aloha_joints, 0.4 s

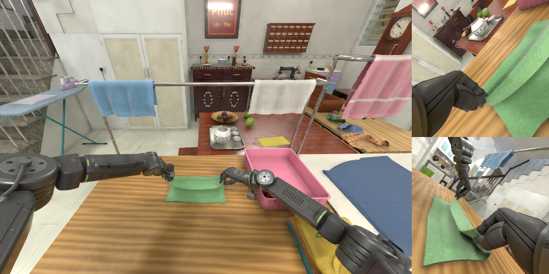R joints 49 34 -60 72 116 -30 -59, 623 -77 836, 23 48 -85, 52 68 53, 0, tips 13 35 103, 19 44 106, 4 44 108, -11 38 102, -23 40 92. L joints 93 33 -121 80 66 -35 55, 637 169 836, -3 0 -100, -98 20 3, 0, tips 13 -40 103, 19 -46 107, 4 -35 103, -11 -38 102, -24 -40 92. Torso joints 691. Base. Head 0 32. Camera 144 0 1383, 85 0 -53, 0 -100 0
[1.631, 0.584, -2.118, 1.402, 1.153, -0.610, 0.961, 0.00, 0.013, -0.040, 0.103, 0.019, -0.046, 0.107, 0.004, -0.035, 0.103, -0.011, -0.038, 0.102, -0.024, -0.040, 0.092, 0.848, 0.594, -1.044, 1.258, 2.019, -0.523, -1.038, 0.00, 0.013, 0.035, 0.103, 0.019, 0.044, 0.106, 0.004, 0.044, 0.108, -0.011, 0.038, 0.102, -0.023, 0.040, 0.092, 0.691, 0.000, 0.000, 0.000, 0.001, 0.557]

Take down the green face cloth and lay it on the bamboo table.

[1.627, 0.584, -2.121, 1.411, 1.168, -0.624, 0.953, 0.00, 0.017, -0.065, 0.086, 0.015, -0.023, 0.096, 0.004, -0.032, 0.100, -0.011, -0.039, 0.102, -0.024, -0.040, 0.092, 0.805, 0.590, -1.002, 1.265, 2.036, -0.544, -1.143, 0.01, 0.017, 0.063, 0.087, 0.015, 0.023, 0.096, 0.004, 0.030, 0.100, -0.011, 0.038, 0.103, -0.023, 0.041, 0.092, 0.691, 0.000, 0.000, 0.000, 0.001, 0.559]
